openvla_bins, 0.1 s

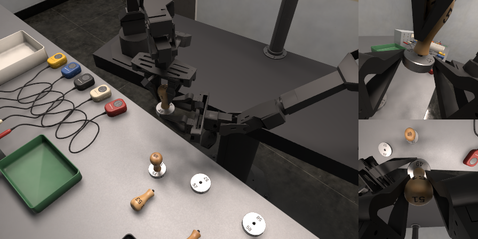R -36 -53 745, 1 67 74, -90 -32 30, 27. L -33 -24 778, -98 -16 13, 21 -74 64, 49. Camera 756, -1 -65 -76

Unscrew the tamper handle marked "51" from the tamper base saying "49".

128 128 128 127 106 104 64 128 128 128 128 128 128 149
